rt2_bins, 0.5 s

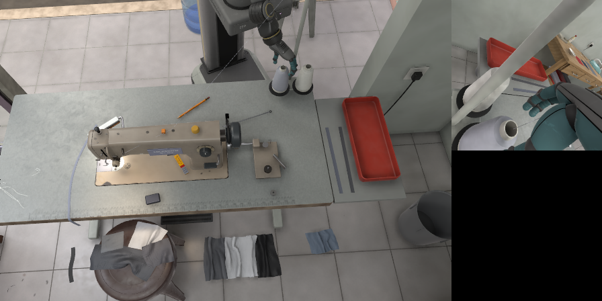R 490 -32 941, 0 0 -100, 91 42 0, 58, tips 13 4 105, 18 74 105, 3 75 105. Base. Camera 1144 -511 1942, -40 15 -91, 40 92 -2

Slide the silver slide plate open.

0 128 128 135 128 128 128 71 128 128 128 127 130 129 128 125 127 128 128 128
